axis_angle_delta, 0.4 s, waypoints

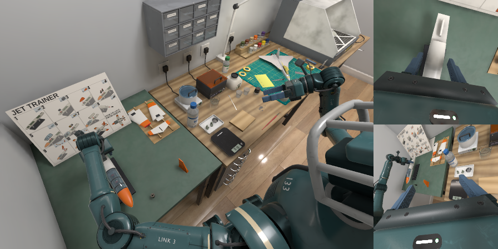R 430 -145 1109, 48 70 -53, 56 -71 -43, 110. L 573 544 878, 29 8 -95, 24 -97 -1, 61. Base. Camera 91 378 1582, 55 -28 -78, -42 -91 2

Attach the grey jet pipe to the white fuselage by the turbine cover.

right position: 0.0 0.0 0.0
left position: -2.4 -1.0 3.9; rotation: -0.88 0.25 -0.41 0.5
